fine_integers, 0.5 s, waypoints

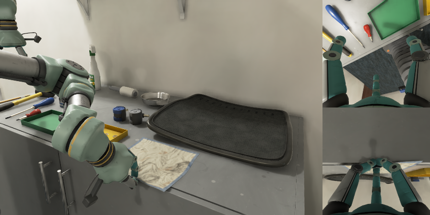R 368 -440 8, 61 0 -79, 39 87 31, 0, tips 0 -7 149, 7 2 149, -8 5 148. L 465 175 216, 0 0 -100, 0 -100 0, 142, tips 0 82 147, 71 -41 147, -71 -41 147. Camera -29 -756 383, 82 47 -34, 50 -87 0
36789,-43992,803,6453,24110,2237,0,0,-703,14892,689,239,14852,-775,515,14849,46492,17528,21568,-31408,-20,37,14210,0,8201,14657,7110,-4104,14652,-7109,-4104,14653

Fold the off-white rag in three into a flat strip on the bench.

38390,-43922,3040,8013,30013,192,0,0,564,14284,-616,-362,14096,579,-373,14097,46585,17687,21520,-31418,-19,24,14210,0,8201,14657,7110,-4104,14652,-7109,-4104,14653
